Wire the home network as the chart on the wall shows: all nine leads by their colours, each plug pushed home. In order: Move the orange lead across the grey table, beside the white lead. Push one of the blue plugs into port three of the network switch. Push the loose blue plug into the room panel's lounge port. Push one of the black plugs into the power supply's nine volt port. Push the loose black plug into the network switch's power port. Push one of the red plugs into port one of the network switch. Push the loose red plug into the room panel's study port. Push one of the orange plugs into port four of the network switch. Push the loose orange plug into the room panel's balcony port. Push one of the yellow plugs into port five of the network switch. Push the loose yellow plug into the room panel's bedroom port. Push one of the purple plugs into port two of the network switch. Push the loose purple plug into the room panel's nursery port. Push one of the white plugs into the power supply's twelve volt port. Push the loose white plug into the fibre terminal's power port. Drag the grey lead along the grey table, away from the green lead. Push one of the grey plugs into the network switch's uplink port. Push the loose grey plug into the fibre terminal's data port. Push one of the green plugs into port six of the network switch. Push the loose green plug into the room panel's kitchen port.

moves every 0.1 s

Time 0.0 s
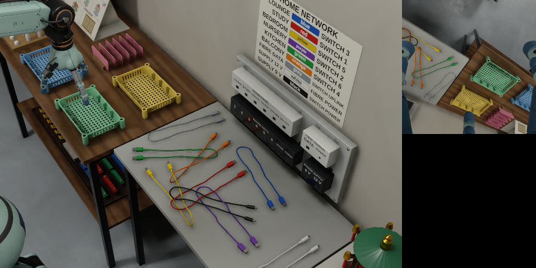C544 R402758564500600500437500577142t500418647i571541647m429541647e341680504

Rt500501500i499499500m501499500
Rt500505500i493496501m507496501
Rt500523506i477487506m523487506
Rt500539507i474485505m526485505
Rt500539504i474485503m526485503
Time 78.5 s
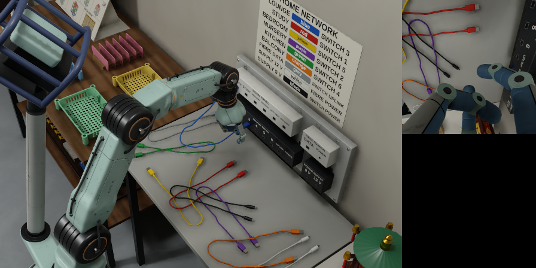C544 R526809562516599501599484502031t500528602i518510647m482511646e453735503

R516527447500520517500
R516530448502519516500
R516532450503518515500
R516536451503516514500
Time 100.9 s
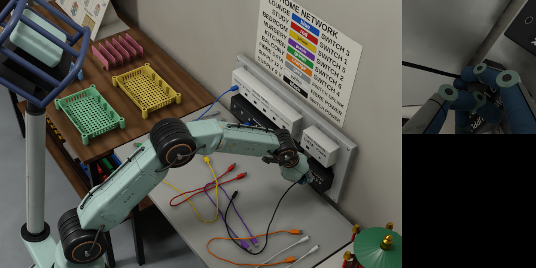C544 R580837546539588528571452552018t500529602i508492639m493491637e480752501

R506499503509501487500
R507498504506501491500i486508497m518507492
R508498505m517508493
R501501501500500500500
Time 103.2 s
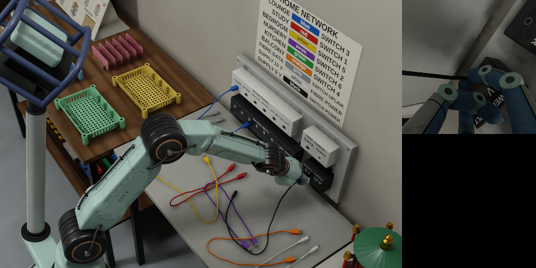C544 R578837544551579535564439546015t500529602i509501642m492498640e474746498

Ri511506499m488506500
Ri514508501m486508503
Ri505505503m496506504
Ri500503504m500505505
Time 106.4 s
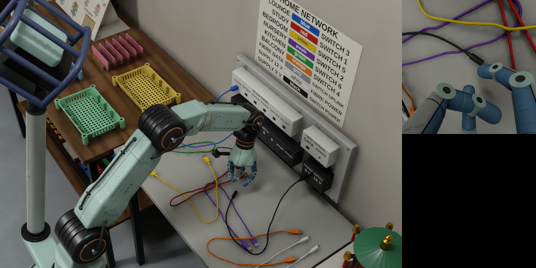C544 R529848550491597479539523589032t500529602i518511646m481510647e472752514

R493521494500501499500
R493523494500502499500
R494522496
R497518498
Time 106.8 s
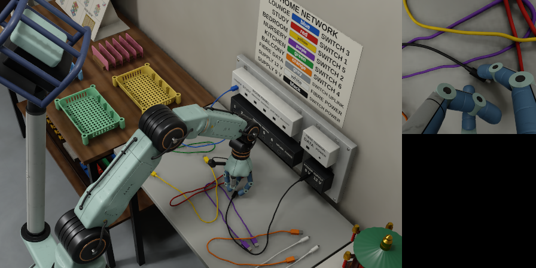C544 R526857548491597479541523589032t500529602i518511646m481510647e473753515

R499512499
R499506497
R498502494
R498500494
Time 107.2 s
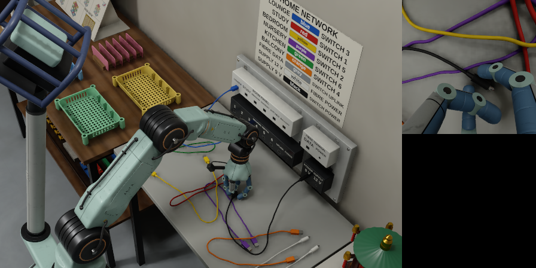C544 R526860546491597480541522589032t500528602i518511646m481510647e473754515

R498499495
R498500496
hold
hold
hold
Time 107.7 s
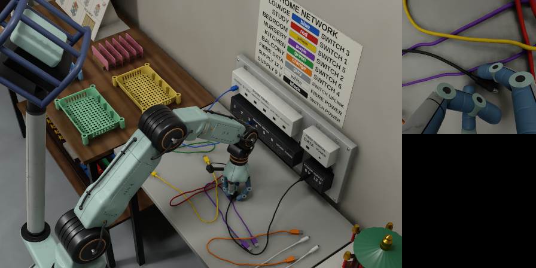C544 R525860545491597480541522589032t500529602i518511646m481510647e473752514

hold
R501503500
R501505500
hold
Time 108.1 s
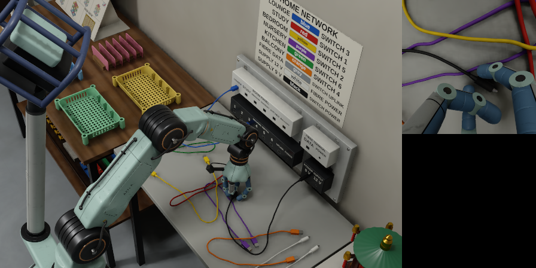C544 R525860545491598480541522589031t500529602i518510646m481510647e473753514

R500504499
Rm501500500
hold
Ri490495501m499501500
Ri479489488
Ri478489487m514492498
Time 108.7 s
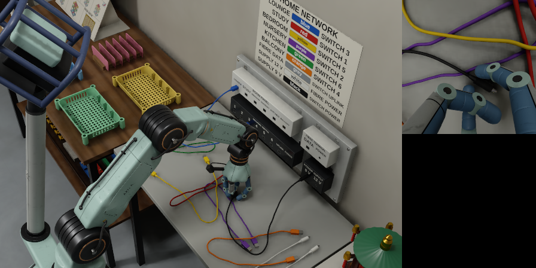C544 R525860545491598480541522589030t500528602i517508646m482510646e473753514

Ri479489485m522488487
Ri486493487m521488487
Rm520488485
Rm518488483
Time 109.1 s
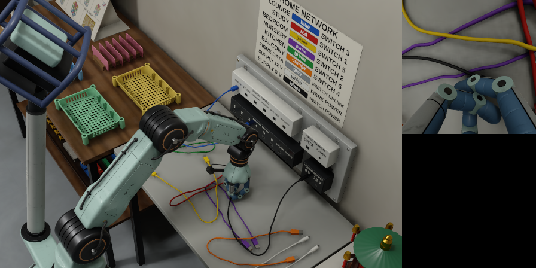C544 R525861545491597480541522589013t500529602i491492626m499502638e473753514

Rm513491485
Rm510493487
Ri499503501m509494488
Rm509494489
Rt500500501
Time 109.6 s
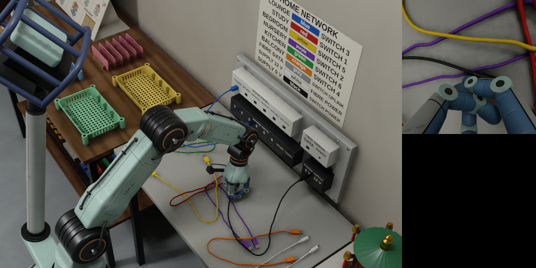C544 R525861545491597479541522589014t500529602i490490623m501499635e473753514

hold
Rm508495493
Rm510494490
hold
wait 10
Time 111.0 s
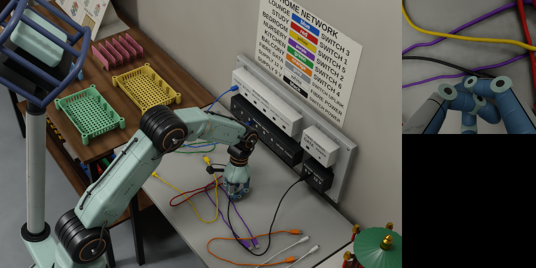C544 R525861545491597479541522589014t500529602i490490623m502499635e473753514

hold
hold
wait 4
Ri507508512m483510511
Ri517513517m480511511
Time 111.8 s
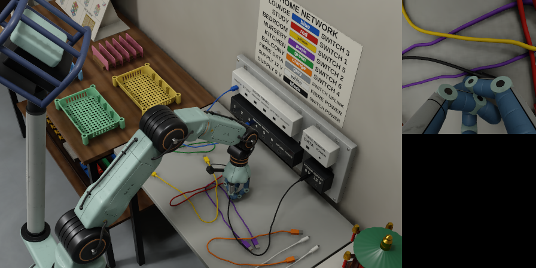C544 R525861545491597479541522589014t500529602i491493627m497503640e473753514

Ri517513517
Ri520513514
Ri517510510m489506504
Ri521513510m487508505
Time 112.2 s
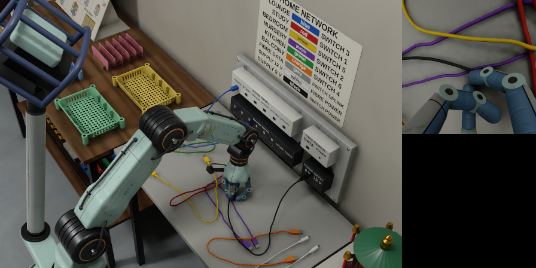C544 R525861545491597480541522589022t500529602i508503641m483509646e473753514

R500502501i522516509m485509504
Ri522518508m487509504
Ri521519507m491507503
Ri521521505m498504502
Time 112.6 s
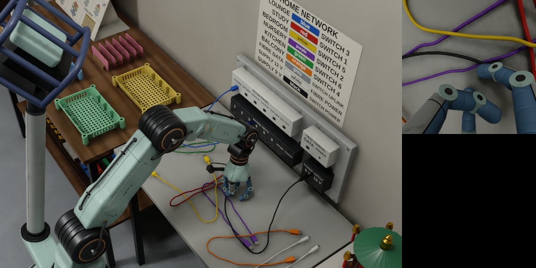C544 R525860545491598480541522589036t500529602i518509646m476513648e473753514

Ri518520505m504501501
R499506501499500501500i513516503m507500500
Ri505509503m506500500
Ri504507503m504500500
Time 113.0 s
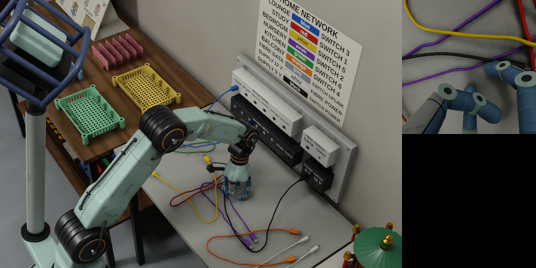C544 R525860545491598480540522589040t500529602i525517648m480513648e473753514

Rm499501501
Ri501502502m501499499
Ri498499501m502497497
R500506499m503495495
Rm501497498
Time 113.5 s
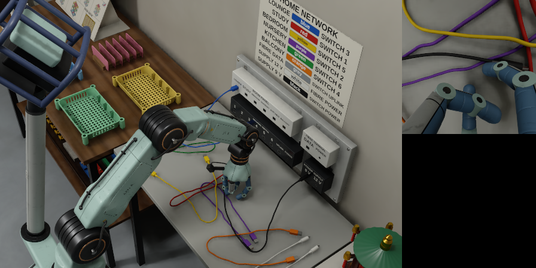C544 R525860546490598480540522589034t500529602i523515648m484509645e473753514

Rm499500500
Rm498502502
hold
hold
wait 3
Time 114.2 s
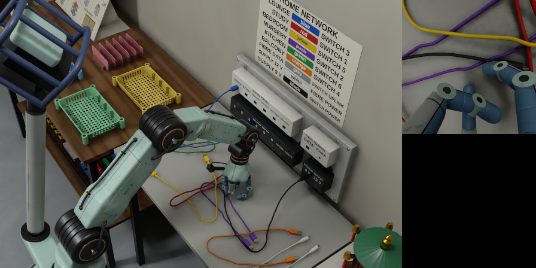C544 R525860546490598481540522589036t500529602i524515648m482511647e473753514

R499506497498499499500
R499506496497499499500
R499505497i499501502
hold
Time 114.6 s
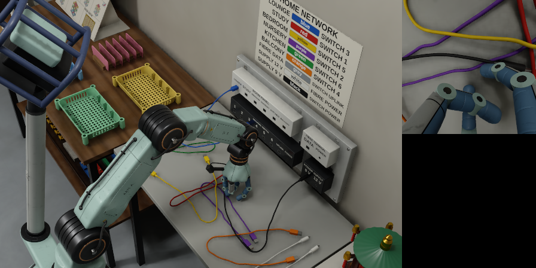C544 R525860545491597479540523589034t500529602i520514647m482511647e473753514

hold
R500507498i501502502
R500508498i501501502
Ri501502502
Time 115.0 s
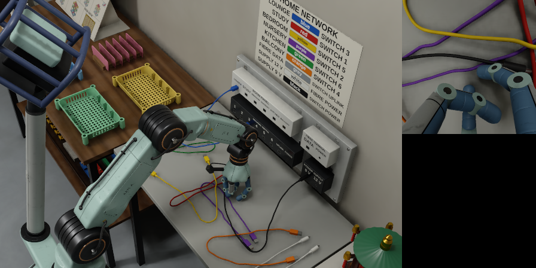C544 R525860545491597479540523589031t500529602i517511647m482511647e473753514

hold
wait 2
Rm499500501
Rm498500502
Rm497500502
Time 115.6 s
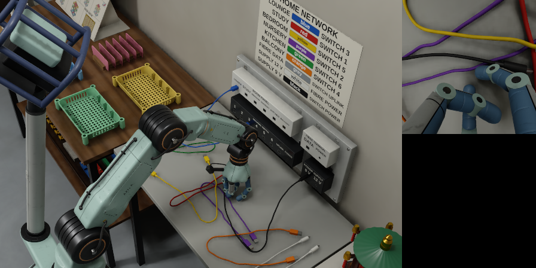C544 R525860545492597479540523589028t500529602i515509646m483511646e473753514

Rm496500502
R500504499499501501500
R500503499
Rm499501500
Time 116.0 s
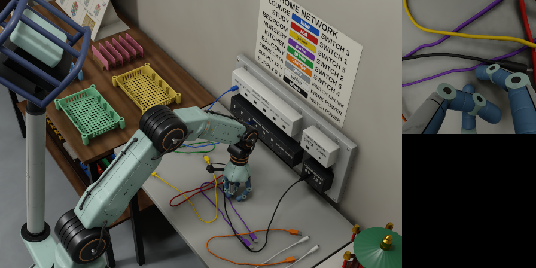C544 R525860545491597479540523588029t500529602i515509647m482510647e473753514

hold
Rm499502499
Rm499502500
Ri501500500m517491494
Ri498498500m521487487
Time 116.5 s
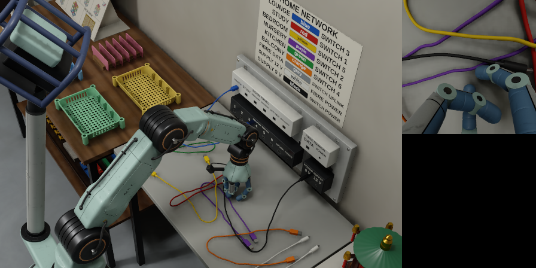C544 R525860545491597479540523588025t500529602i515509647m488508645e473753514

Ri481489490m521487487
Ri482489491m518489485
Rm512493488
hold
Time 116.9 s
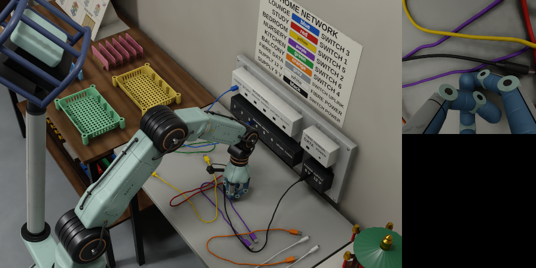C544 R525861545491597478540524588012t500529602i501501641m509493627e473754515

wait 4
Ri493496492
Ri490494489m501501500
Ri491494489
Ri491494488
hold
Ri491495489
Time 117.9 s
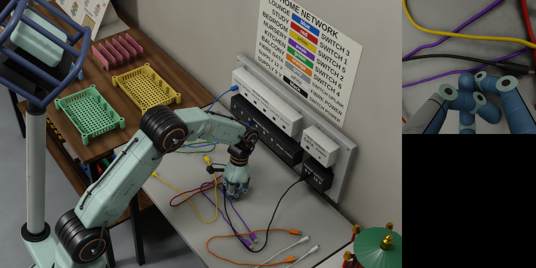C544 R525861545491597478540524588014t500529601i498499636m511491623e473754515

hold
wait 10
Rt500499501
hold
hold
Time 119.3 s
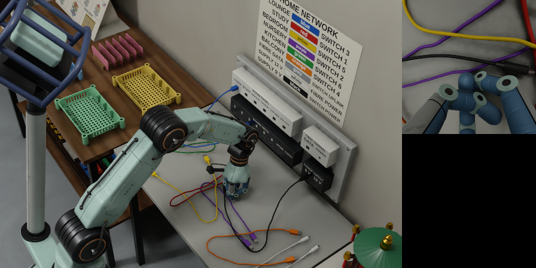C544 R525861545491597478540524588014t500529601i498499636m511491622e473754515

hold
Ri505503507m496506510
Ri520512511m485512516
Rm483513517
Rm481513515
